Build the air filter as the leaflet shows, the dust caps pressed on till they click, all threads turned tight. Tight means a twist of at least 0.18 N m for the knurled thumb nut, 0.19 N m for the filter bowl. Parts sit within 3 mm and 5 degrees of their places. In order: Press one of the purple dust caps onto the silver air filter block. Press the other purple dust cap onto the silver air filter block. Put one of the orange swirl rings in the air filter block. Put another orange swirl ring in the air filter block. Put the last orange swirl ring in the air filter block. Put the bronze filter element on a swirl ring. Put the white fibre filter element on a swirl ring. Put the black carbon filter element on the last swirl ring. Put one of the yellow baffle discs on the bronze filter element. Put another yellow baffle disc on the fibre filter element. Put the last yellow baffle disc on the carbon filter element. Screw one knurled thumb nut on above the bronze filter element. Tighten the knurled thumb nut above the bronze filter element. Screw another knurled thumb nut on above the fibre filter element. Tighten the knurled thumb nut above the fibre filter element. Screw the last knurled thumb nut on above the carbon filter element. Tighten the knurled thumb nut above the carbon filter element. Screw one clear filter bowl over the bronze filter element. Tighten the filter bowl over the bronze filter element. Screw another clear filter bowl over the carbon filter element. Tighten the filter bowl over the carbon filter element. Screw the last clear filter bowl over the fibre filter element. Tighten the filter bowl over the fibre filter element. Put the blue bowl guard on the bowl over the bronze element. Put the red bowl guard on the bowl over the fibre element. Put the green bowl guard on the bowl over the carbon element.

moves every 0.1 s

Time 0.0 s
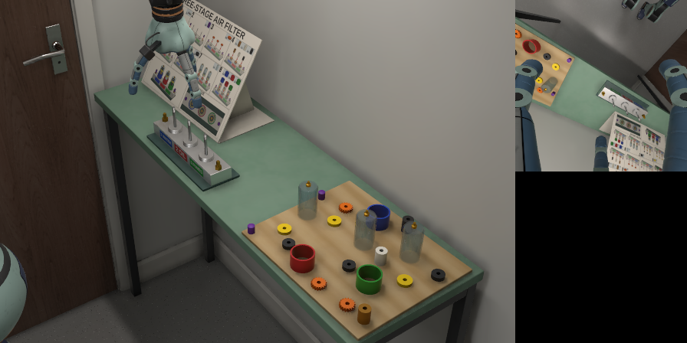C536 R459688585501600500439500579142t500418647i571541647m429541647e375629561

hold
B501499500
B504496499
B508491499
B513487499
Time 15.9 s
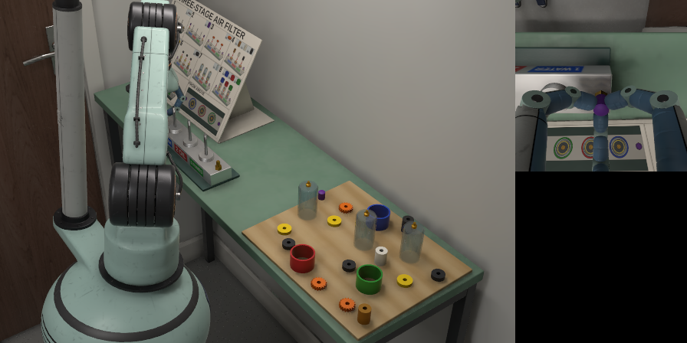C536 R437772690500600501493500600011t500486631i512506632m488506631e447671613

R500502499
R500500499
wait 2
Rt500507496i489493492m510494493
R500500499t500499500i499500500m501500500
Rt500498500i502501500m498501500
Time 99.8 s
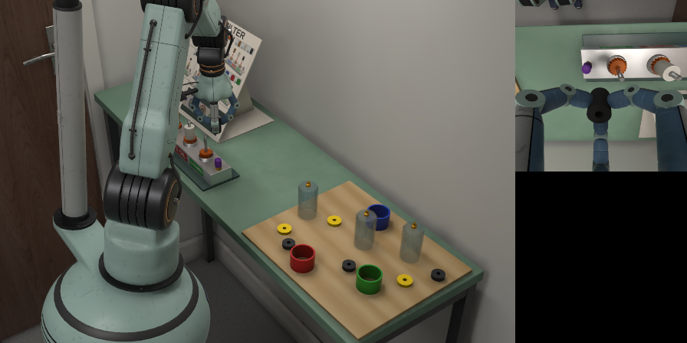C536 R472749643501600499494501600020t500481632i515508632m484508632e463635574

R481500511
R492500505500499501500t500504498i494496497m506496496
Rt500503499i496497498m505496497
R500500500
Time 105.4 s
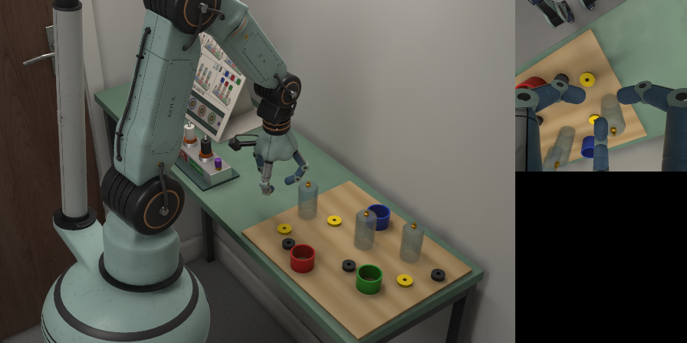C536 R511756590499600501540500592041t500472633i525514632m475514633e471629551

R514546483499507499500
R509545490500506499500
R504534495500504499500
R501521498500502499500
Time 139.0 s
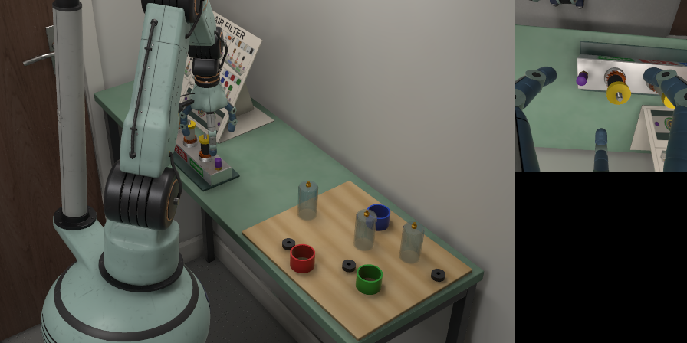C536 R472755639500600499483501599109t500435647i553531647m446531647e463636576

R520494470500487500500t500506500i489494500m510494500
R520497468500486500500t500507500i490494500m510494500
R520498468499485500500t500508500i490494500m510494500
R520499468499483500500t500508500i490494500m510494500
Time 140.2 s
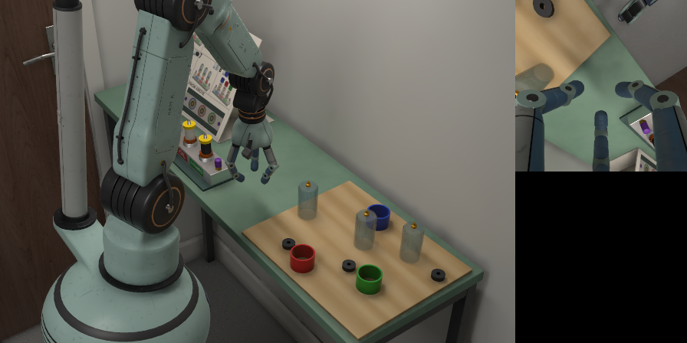C536 R499755598500600500418500557041t500470647i524514647m476514647e466627551

R520505468499481500500t500503500i499499500m501500500
R520506469500482500500t500503499i497498499m503499499
R520507469500482499500t500507498i495497498m505497498
R520509470500482499500t500501500i501500500m499500500
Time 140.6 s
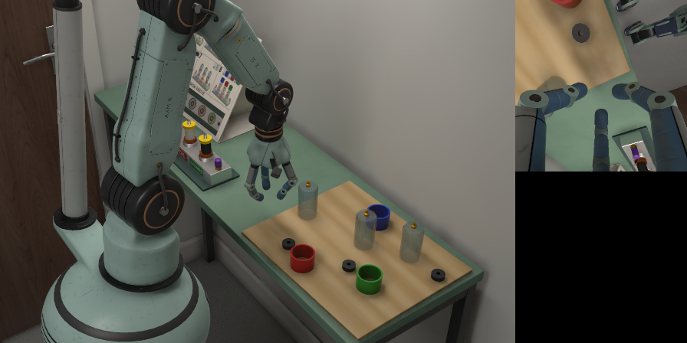C536 R508758584500600501405500532031t500474645i519511645m481511645e467627548

R519512471499484500500t500500501i503502501m497501501
R518515471499485500500
R517519474500486499500
R514525478500488499500m499501500
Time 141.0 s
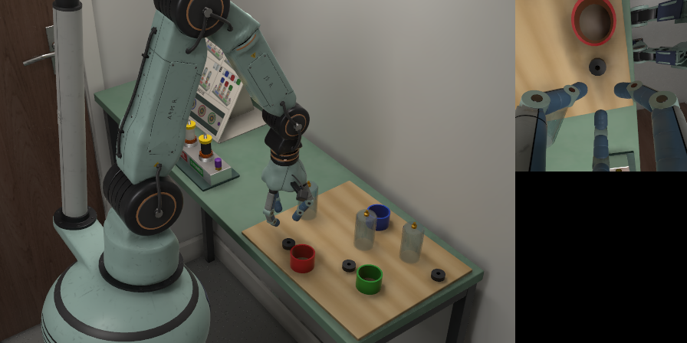C536 R516765572500600501401500511038t500473647i523513646m477513646e474629548

R509526485499490500500
R505521492499493500500
R502514497500496499500
hold
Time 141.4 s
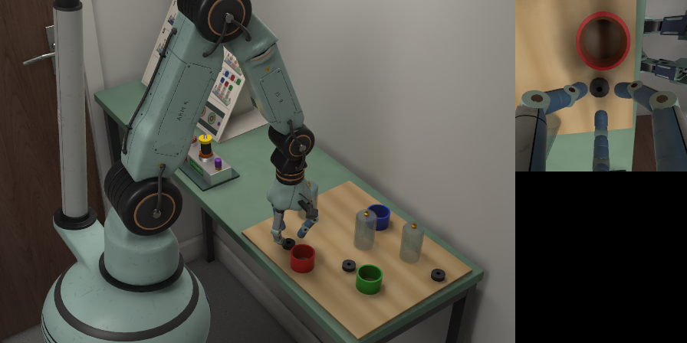C536 R517773569500600500400500502038t500473647i523514646m477513646e483633551

R500501500
hold
hold
R501503501
R502506501
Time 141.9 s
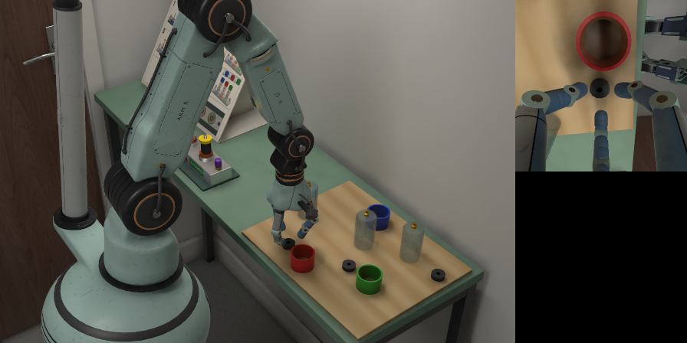C536 R518774569500600500400500502038t500473647i523514646m477513646e483633552

R502511501
R501515501
R500513500
R499509500
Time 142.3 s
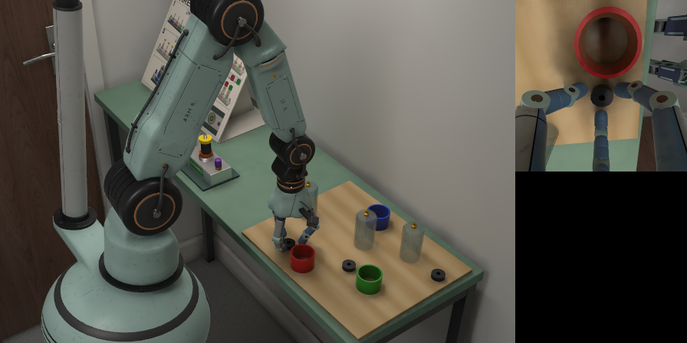C536 R518779570500600500400500502038t500473647i523514646m477513646e488636555

hold
R500501500
hold
hold
Rt500505500i496498500m504498500
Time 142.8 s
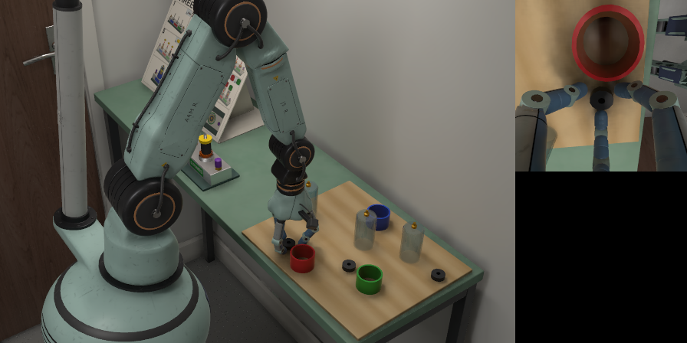C536 R518780570500600500400500502038t500473647i523514646m477513646e489637555

hold
Rt500505500i496498500m504498500
Rt500505500i496497500m504498500
Rt500505500i496497500m504498500
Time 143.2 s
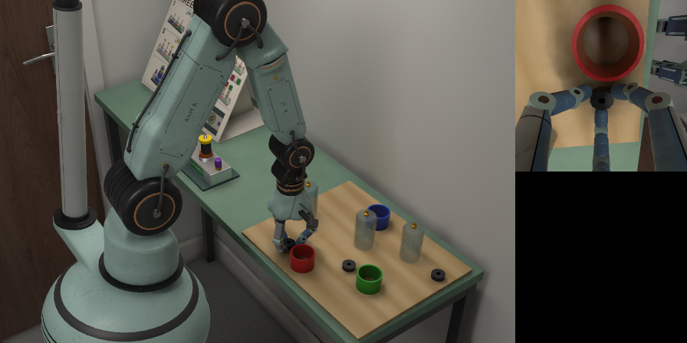C536 R518780570500600500400500502027t500479647i519511647m481511647e489637555

Rt500505500i496497500m504498500
Rt500503498i497498498m503498498
Rt500507496i490494495m509494495
Rt500512494i484491491m515491492
Rt500513494i484491491m516491492
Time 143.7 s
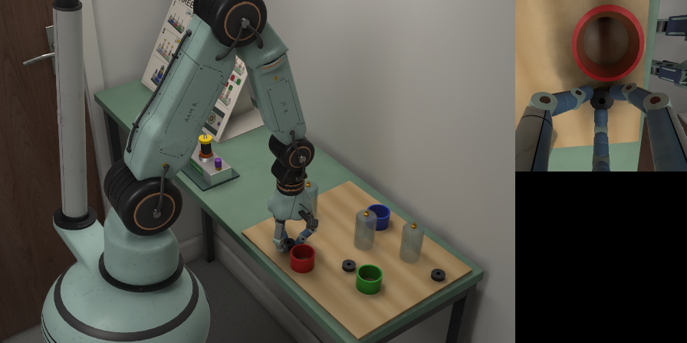C536 R518780570500600500400500502023t500481646i517510646m483510646e489637555

R500499500
R500493500
R499484501500499500500
R497471504500495500500
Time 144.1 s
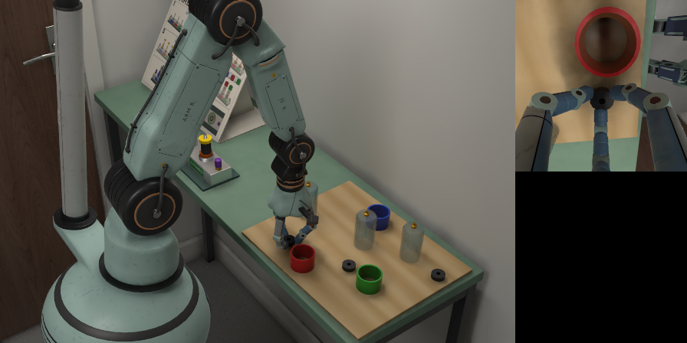C536 R518778570500600500400500502023t500481646i517510646m483509646e486635553

R494460509500492500500
R489456518500490500500
R483459526500488501500
R478466533500486501500
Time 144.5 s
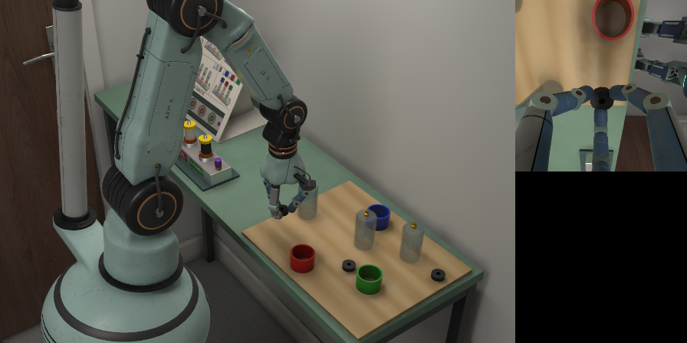C536 R514761575501600500401501489023t500481646i517510646m483509646e469627546

R475473539500484501500
R472481543500483501500
R470486546500482501500i485490492m516493493
R469490547500481501500
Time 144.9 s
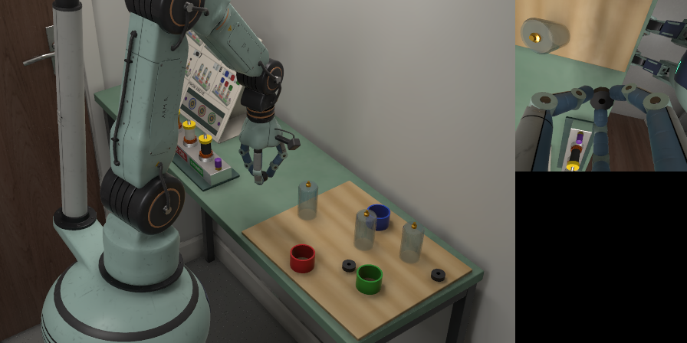C536 R501749595501600500407501462023t500481646i517510646m483509646e463626546

R470494546500481501500
R470497547501480501500
R470499546501480501500
R470500546501481501500
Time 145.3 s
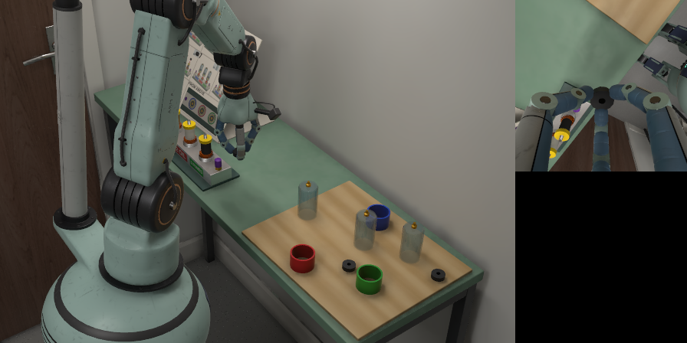C536 R488747615501600499422501437023t500481646i518510646m483510646e464627554

R470501546501481502500
R469502547500480502500
R470502546500480501500
R469501547501481501500
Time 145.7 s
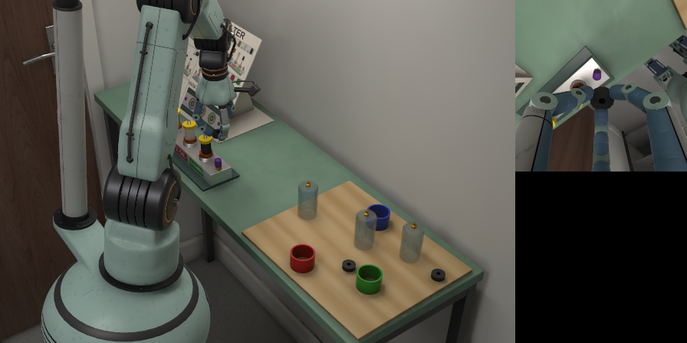C536 R475747634501600499444499417023t500481646i518510646m484510646e463632567

R469501548501482501500
R468502548501483501500
R468502548501483501500
R469501547501484500500
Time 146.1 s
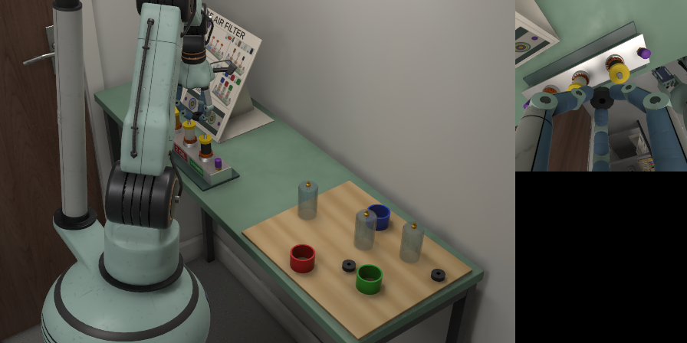C536 R461747655500600499467499406023t500481646i518510646m484510646e459639581

R469501547501486500500
R471502544501488501500
R474502540501490501500i483491492m515493492
R480501530501494500500
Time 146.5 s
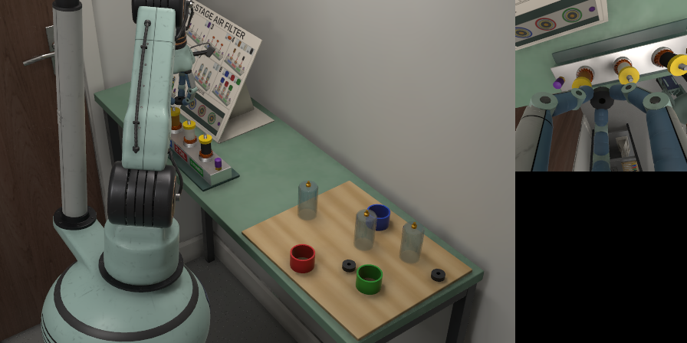C536 R449747674500600499486499401023t500481646i518510646m484510646e454649595

R488500519501497500500
R494500509
hold
hold
